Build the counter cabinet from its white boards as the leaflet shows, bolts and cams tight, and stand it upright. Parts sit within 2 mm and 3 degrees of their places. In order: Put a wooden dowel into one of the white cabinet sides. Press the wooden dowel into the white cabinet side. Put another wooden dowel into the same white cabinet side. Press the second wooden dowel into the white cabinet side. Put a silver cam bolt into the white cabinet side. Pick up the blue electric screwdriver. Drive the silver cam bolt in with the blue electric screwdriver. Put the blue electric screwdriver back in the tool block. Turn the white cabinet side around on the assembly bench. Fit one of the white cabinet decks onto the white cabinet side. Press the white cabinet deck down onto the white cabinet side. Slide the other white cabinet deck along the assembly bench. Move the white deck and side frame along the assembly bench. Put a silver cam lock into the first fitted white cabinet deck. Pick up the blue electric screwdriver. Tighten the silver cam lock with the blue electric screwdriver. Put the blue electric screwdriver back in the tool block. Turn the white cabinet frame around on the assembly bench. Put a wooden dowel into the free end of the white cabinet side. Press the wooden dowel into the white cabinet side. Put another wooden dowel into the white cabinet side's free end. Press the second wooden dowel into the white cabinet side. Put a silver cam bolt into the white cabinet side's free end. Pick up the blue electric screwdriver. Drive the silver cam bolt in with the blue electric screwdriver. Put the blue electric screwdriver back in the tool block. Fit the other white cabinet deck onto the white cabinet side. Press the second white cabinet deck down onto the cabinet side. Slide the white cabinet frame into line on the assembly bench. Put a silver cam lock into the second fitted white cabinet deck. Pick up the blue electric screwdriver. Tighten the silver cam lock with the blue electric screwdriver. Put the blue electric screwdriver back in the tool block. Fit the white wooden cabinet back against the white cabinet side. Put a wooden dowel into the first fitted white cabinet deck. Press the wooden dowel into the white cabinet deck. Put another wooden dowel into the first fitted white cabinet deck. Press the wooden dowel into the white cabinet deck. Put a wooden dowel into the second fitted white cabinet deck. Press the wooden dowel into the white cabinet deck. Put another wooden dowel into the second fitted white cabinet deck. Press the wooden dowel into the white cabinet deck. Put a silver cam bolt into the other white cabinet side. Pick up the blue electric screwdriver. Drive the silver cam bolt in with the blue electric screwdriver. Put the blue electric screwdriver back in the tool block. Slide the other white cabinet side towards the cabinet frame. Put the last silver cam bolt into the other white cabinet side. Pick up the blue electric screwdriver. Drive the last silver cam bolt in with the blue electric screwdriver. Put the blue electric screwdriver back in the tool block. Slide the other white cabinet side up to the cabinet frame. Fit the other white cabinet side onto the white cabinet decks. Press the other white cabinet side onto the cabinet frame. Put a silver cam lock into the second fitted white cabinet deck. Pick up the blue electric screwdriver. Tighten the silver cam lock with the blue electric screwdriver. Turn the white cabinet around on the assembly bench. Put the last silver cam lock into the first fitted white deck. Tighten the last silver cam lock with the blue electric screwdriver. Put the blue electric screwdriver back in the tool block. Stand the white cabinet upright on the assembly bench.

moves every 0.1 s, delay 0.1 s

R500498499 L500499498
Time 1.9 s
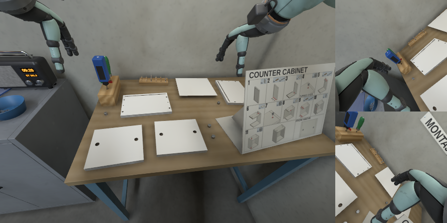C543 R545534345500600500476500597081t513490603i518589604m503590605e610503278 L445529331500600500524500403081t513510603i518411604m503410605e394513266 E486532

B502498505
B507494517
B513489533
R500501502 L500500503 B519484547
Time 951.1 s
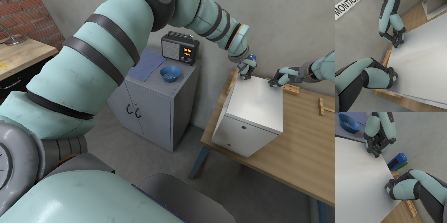C553 R601588350499600503502497600000t528558583i517536553m505534554e613519258 L575588364503600500404503472000t529443583i518464553m504466554e493515330 E529550

Rt504482514
R500513501 L501515499t503517514
R500510500498499499500t504481515 L500511499500500502500t503518514
R499504499499499499500t504480515 L499506499t503518514
R497497498499500499500 L497499498501500501500t503518514
R495488494499500499500t503480513 L495490495501501500500t502518514
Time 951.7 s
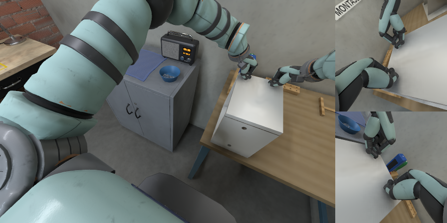C553 R599586349499600503502497600000t530553588i517535553m505534554e611518256 L574587363504600500404504471000t530446587i518465554m504466554e490513328 E529550

R493480489499499499500t502482511 L492480491501503501500t501517512
R488479479500497499500t501489506e501483486 L487479482501508501500
R482487467500495499500t498508495 L481487468500514501500t499496497
R478495459499494499500t498514491 L477495461500517501500t498487491
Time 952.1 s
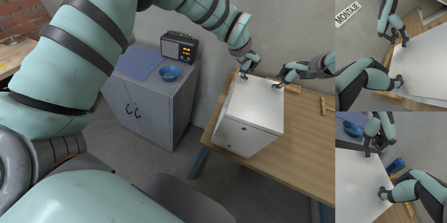C553 R595579340500600503498497600000t532538598i517535553m505534554e612510247 L569580355503600500402503483000t531461598i518465553m504466554e483504326 E529550

R477497457498494500500t497515490 L477497459500519501500t498486490
R477499458498494500500t498509493 L477498460500519502500t499490492
R477500459499493500500t499506495e504491476 L477499461500519502500t499495495
R477499458499493500500t500503496 L477499460499519501500t500497496
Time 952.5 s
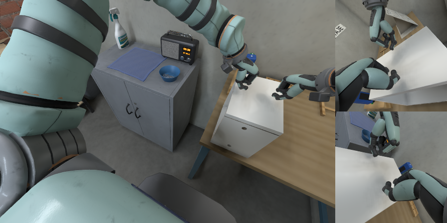C553 R585579322500600502489498599000t529553588i517535553m505534554e615505236 L559579338502600501401502510000t529447588i518465553m504466554e473500328 E529550

R477499457498494500500t500502498 L476498459499519501500t500498498
R478502461498494500500 L478501463500518501500
R481508467499495500500 L482508469500515501500
R488513478499497500500 L488513479499510501500
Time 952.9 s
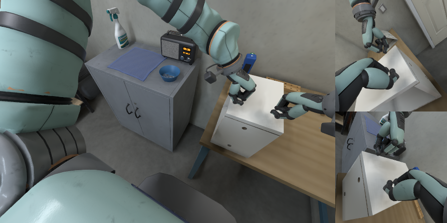C553 R577580306501600502480499598000t529554586i517535553m505534554e617504226 L550581323501600501406501535000t529446586i518465553m504466554e467499330 E529550

R494514491 L494514491
R498511498t500501499 L498510499
L499505500
hold
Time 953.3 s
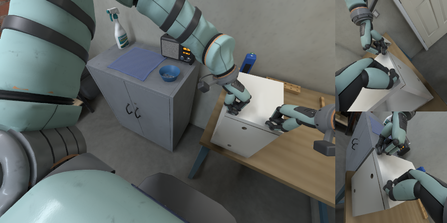C553 R575585303500600501479500598000t529554586i517535553m505534554e618506226 L549585320500600500408500539000t529446586i518465553m504466554e467501331 E529550

hold
hold
hold
hold
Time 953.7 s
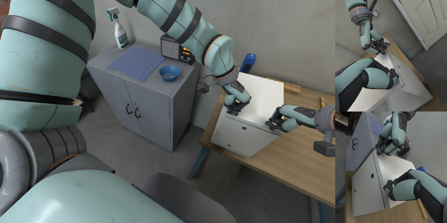C553 R575584303500600501479499598000t529554586i517535553m505534554e618506227 L549585320500600500408500539000t529446586i518465553m504466554e467501331 E529550

L500499501
hold
hold
hold
R499502500 L499501499
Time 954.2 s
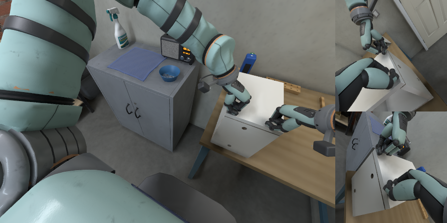C553 R575585303500600500479500598000t529554586i517535553m505534554e618506227 L549585320500600500408500539000t529446586i518465553m504466554e467501331 E529550

R500505501 L499504499
R500505501 L499504499
R500504500 L499504499
R500505500 L499505499
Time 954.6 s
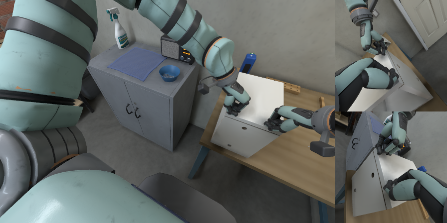C553 R575586304500600501479499598000t529555584i517535553m505534554e619508228 L549587320501600500408501539000t529445585i518465553m504466554e468502331 E529550

R500506500t500499502 L500506500
R500507500 L500507500
R500508500 L500508500t500502503
R501509501 L500509501
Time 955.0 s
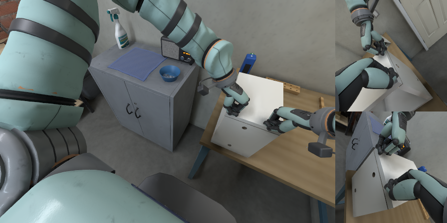C553 R576588304500600502479498598000t529557582i517535553m505534554e620509229 L550588321501600500408501539000t529443583i518465553m504466554e469503333 E529550

R501510501 L501510501
R501510501498500499500t500496506 L501511501
R501511502t500496507 L501512501t500503505
Rt500495508 Lt500504506
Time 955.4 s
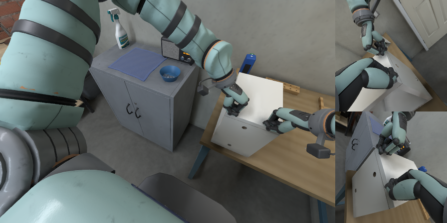C553 R576588305499600502479498598000t528558580i517535553m505534554e621510230 L550588322501600499408502539000t529443582i518465553m504466554e469504334 E529550

Rt500495509 Lt500504507
Rt501494510 Lt500505507
Lt500505508
Rt501493511 Lt500505507
Rt501492511 Lt500506508
Rt501491513
Rt501491512 Lt500507509
Rt501490513
R501512502t501489514 L501513501t500507510
R501513502t501488514 L501514501t501508510
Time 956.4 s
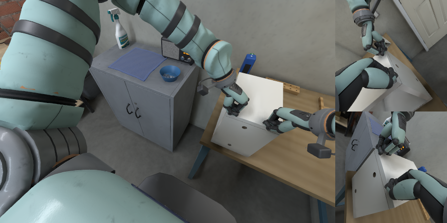C553 R576588305499600503479497598000t528558581i517536553m505534554e621510230 L550588321502600499408502539000t528443583i518465553m504466554e469504335 E529550

R502514502t501487515 L501515502
Rt501486515 L502516502t501510511
Rt501485516
R502501504500500500500t502485516 L502501504500500500500t501511512
Rt502484516 Lt501512513
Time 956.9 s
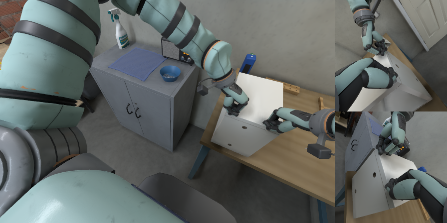C553 R576588305498600504479496598000t528558583i517536553m505534554e622510229 L550588322502600498408503539000t528443583i518464553m504466554e468505335 E529550

R502504501498500499500t501484514 Lt500512511
R501506499t500485512 L499504500501500501500
Rt499485511 L499505500t498511509
R501505499t499486510 L500504501
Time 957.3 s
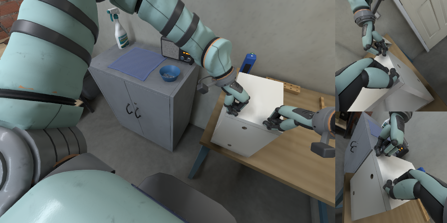C553 R576586305497600504479495598000t530555588i517535553m505534554e621510228 L550587321503600498408503539000t530445587i518465554m504466554e468504334 E529550

R501500499 L500499501t498510508
R502494501 L500493503501499501500
R507490509t499487509 L505488510501496501500t498508506
R512489518499500499500t499490506 L510487517501492500500
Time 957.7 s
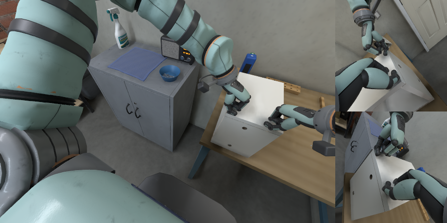C553 R576584305498600503479497598000t530548594i517535553m505534554e619507227 L550585322502600498407502538000t528452593i518465553m504466554e467502332 E529550

R517492529499500498500t499498500 L516491527501489501500t500495495
R520496537499500498500t500509493 L520496535501486501500t501492492
R522499540498500499500t500512491 L522499538500484501500t501492492
R523500541t500510492 L522500539501484500500t501495495
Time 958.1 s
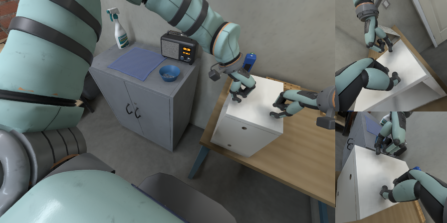C553 R584582319499600501479499598000t529546594i517535553m505534554e617508236 L558582335500600499402500520000t528449589i518465553m504466554e474503330 E529550

R523499540500500499500t500505495 L522500538501484500500
R521499537500500498500t500503496 L521499535501485501500
R517499530t500502498 L517499529502487501500
R512499522500501499500t500502498 L511499521501490500500
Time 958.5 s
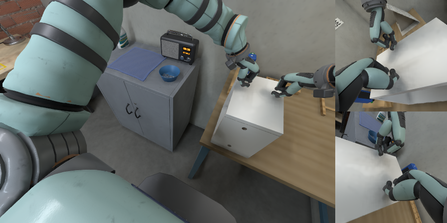C553 R594582335501600499479502598000t529554587i517535553m505534554e615515246 L567582351498600499400498498000t529446586i518465553m504466554e484507328 E529550

R506499511e496505511 L505498510501495499500
hold
L498499499
hold
